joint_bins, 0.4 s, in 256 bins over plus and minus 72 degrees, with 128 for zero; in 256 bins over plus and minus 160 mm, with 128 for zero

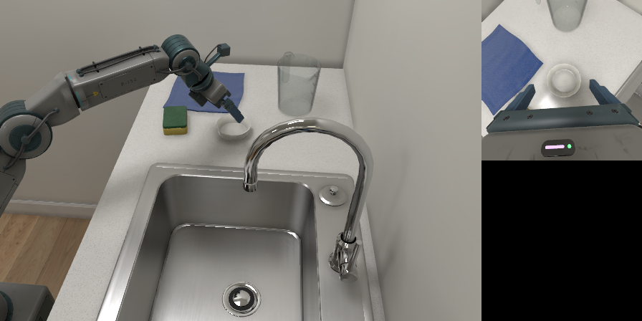R joints 41 38 -20 49 19 64 -12, 535 -544 1006, 37 -37 -85, -71 -71 0, 110. Torso joints 303. Camera -388 -668 1666, 74 6 -67, 9 -100 0

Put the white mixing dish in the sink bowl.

128 131 129 133 129 120 126 255 128
